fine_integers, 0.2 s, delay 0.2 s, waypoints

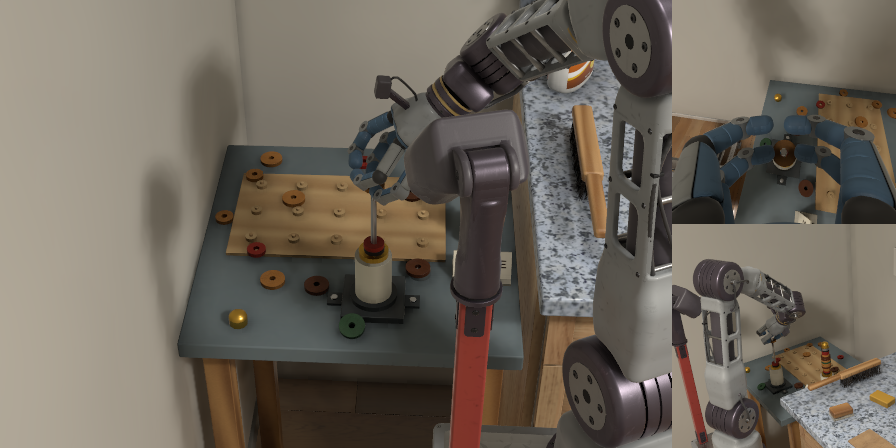R 613 327 217, -12 69 -71, 99 17 0, 9, tips 19 -17 129, 18 8 127, -18 19 131, -18 -18 130. Camera -563 249 1118, 77 7 -64, 8 -100 -2
61252,32742,21726,-15870,-18871,-6572,939,1850,-1737,12860,1842,802,12698,-1842,1868,13092,-1842,-1836,13033

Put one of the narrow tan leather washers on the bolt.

61228,32836,19325,-15825,-18924,-6595,948,1851,-1769,12858,1842,884,12754,-1842,1000,12710,-1842,-1035,12716
